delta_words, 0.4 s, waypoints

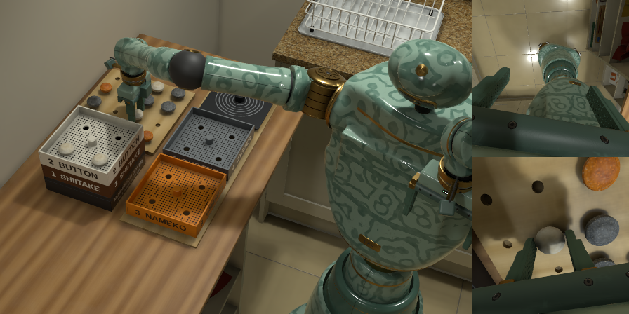R -224 1289 1452, 0 100 0, 37 0 93, 42. L 412 950 790, 0 100 0, -79 0 62, 110. Base. Camera 1327, 3 71 71, 100 -5 0

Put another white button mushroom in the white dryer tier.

R up 5 close 8 L right 0 B500500500
